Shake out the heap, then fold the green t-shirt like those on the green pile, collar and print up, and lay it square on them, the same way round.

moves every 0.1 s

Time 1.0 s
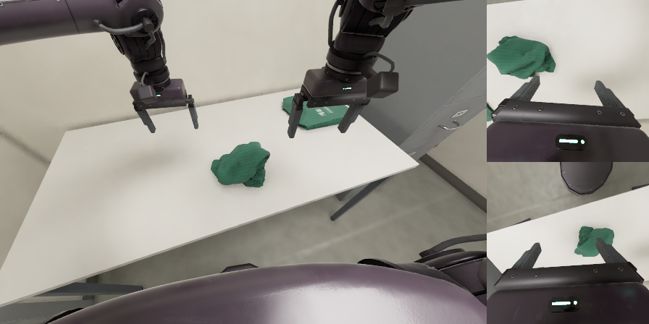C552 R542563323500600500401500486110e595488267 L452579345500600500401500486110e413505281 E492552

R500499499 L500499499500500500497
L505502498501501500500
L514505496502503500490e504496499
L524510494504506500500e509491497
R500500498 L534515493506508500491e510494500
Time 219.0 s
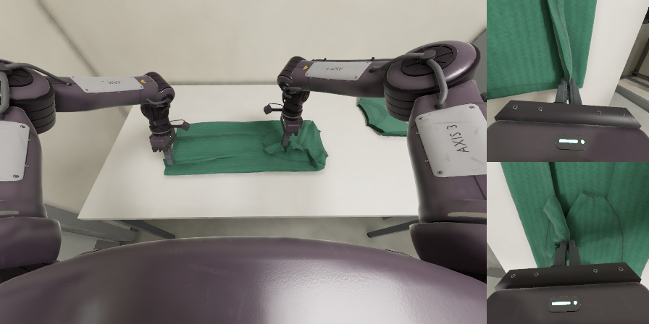C558 R544639361500598480500520598005e572538311 L429642339500591459500459409003e411540304 E500558

R501507501 L501502499
hold
hold
hold
hold
R501500502 L500500500
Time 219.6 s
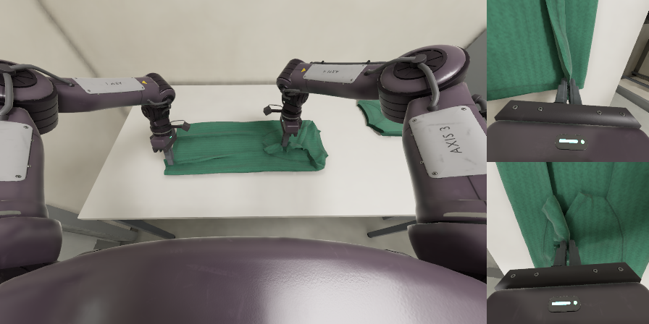C558 R544640362500598480499520598005e571539312 L429643339500591460500460409003e412540305 E500558

R501501506 L501501501
R500501508501500500500 L501501502
R500501507502500500500 L501501502
hold
hold
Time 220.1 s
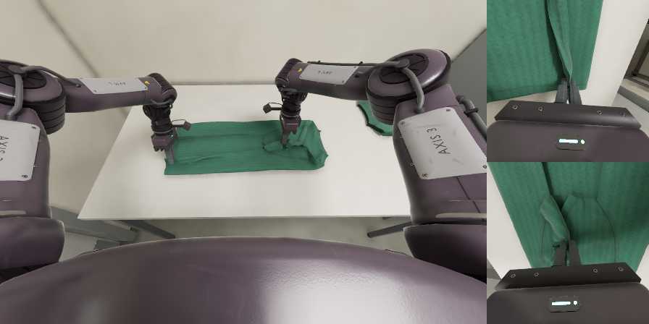C558 R544641365500598481500519598005e568541312 L429644341500591459500459409003e414541306 E500558

hold
hold
R500499499
hold
hold
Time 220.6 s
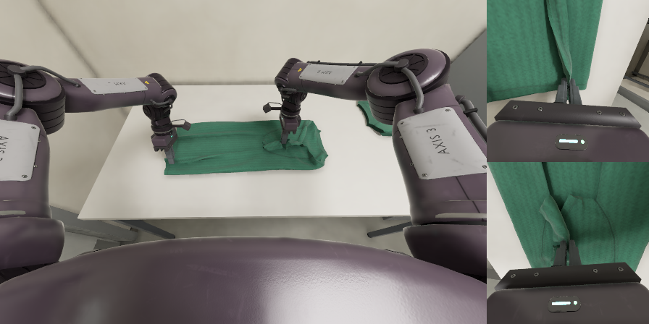C558 R544641366500598481500519598005e567541313 L429644341500591460500460409003e414541306 E500558

hold
hold
R501499498500500500519 L501499498500500500521
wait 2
L500499498
hold
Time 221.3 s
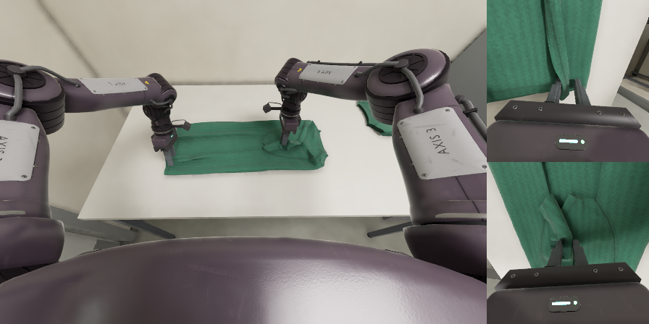C558 R544641366500598481500519598024e567541312 L429644341500591459500459409024e413541306 E500558

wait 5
R501500497
hold
hold
hold
R501499501501500500500 L501499505502500500500
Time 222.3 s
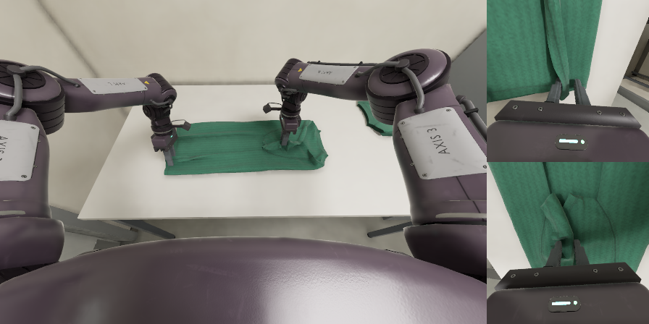C558 R544641365500598481500519598024e568541312 L429644341500591459500459409024e413541306 E500558

R501499505502500500500 L502500512505500500500
R501498509504500500500 L502500520508500500500
R500496510506501500500 L501500525511499500500
R501494507507503500500 L500499523513498501500
R501492503507506500500 L498497518513496501500
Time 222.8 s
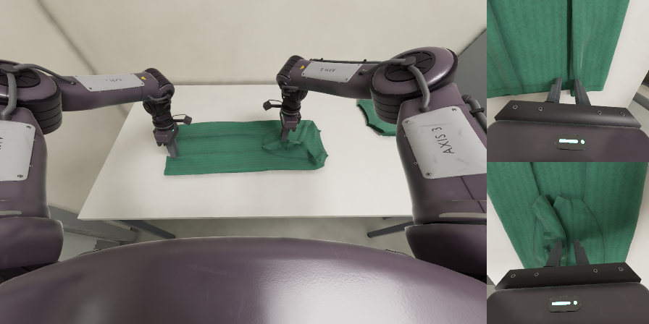C558 R544640370500599489502511599024e570540312 L429644352500597475502475403024e412540305 E500558

R501486499506511500500 L497490513511494501500e488493493
R500481495506515500500 L495483508509492501500e487488491
R500479492505517500500 L493478506508490501500
R501479491505517500500 L493477505508490501500
R501482490505516500500 L493479505508490501500
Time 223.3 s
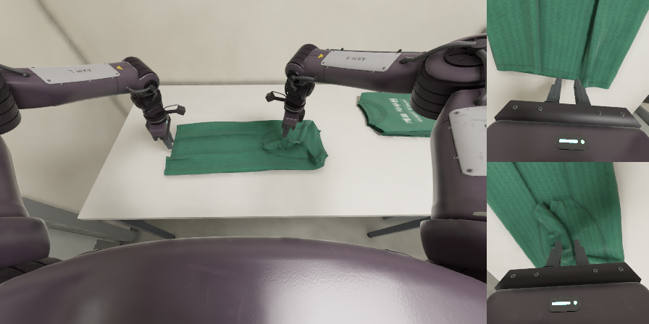C558 R544630369499600501529500596024e582534308 L426635358501600493517493402024e402534298 E500558

R500487489505516500504 L493482506507490501504
R500493490503517500500 L494486506505490500500
R501497490502517501500 L495490506503490500508
R500499489502517502500 L495492506502490500500
R501498488501517502503 L495492506502490500504
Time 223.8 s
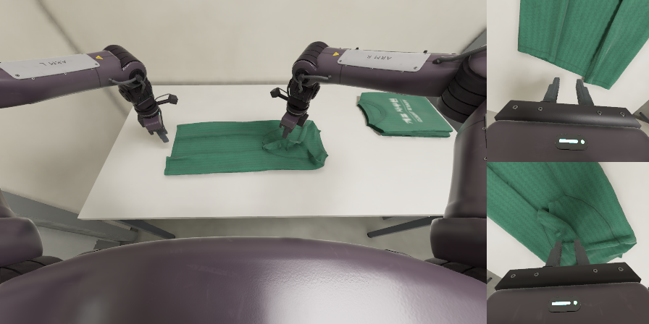C558 R544626363499600507558494581028e591533304 L423628362500600502536501407032e398532295 E500558

R501498487501516502500 L495492506502490500500
R500498486502516502500 L495492506502490499504
R500499486502517502500 L495493506501490499500
R501499486501517501500 L495494506501490500504
R501499485501517501505 L496495507502489500500
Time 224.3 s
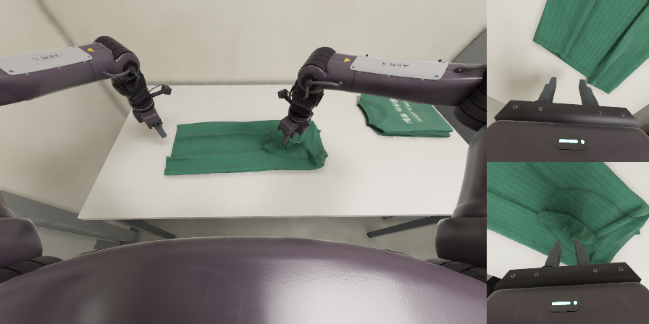C558 R544626356499599511581495558027e597535301 L419625366501600505554503416044e398532295 E500558

R501499485501517502503 L496495507502489500504
R500499484502517502500 L496496506502490500500
R500499484502516502500e506501496 L496497507502491500500
R500499487501513501500e503500498 L497498505501492499500
R501499491501510501500e501500499 L499499504501494499500
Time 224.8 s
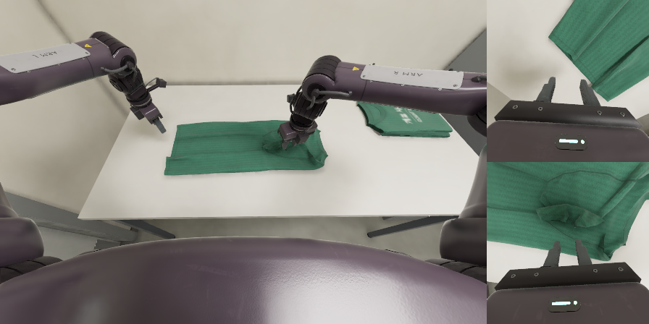C558 R544625349500599514595496530030e602536298 L417623370500600508569505428048e398533295 E500558

R501500494
R501499497500501500500 L500499500501499501505
hold
L500499498500500500500
hold
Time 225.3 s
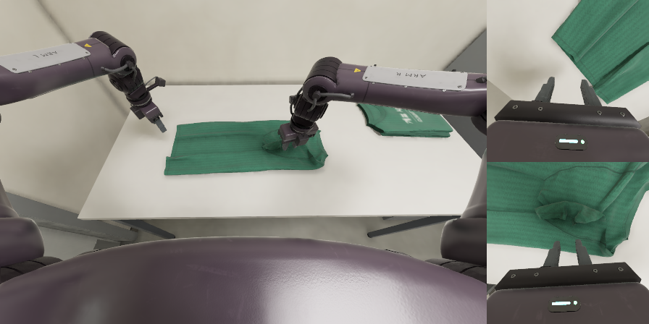C558 R544625347500599514597496526030e603536298 L417623371500600509571506430053e399533295 E500558

L500499499500500500497
R500500499
L501499498
hold
hold
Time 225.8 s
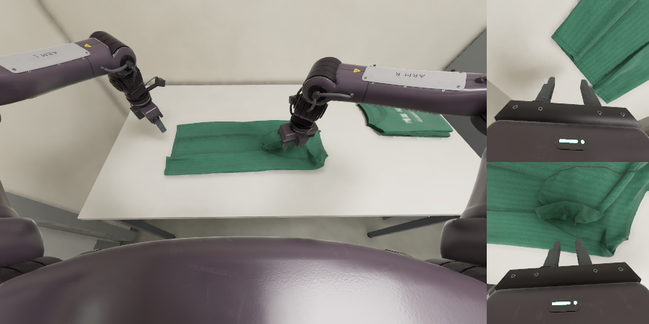C558 R544625347500599514596496526030e602536298 L417623371500600509571506430050e399533295 E500558

hold
hold
R500499500
hold
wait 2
R500517499498507501520
